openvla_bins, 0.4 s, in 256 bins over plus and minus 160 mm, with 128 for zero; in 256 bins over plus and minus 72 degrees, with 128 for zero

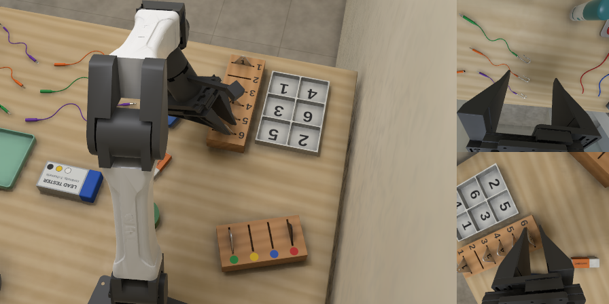R 0 -49 961, 42 63 65, -46 77 -44, 22. L -595 -229 1027, 2 51 86, -95 -27 18, 75. Camera 890, 0 -50 -87

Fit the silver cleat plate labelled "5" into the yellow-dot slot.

127 95 152 126 117 106 75 128 128 128 128 128 128 255
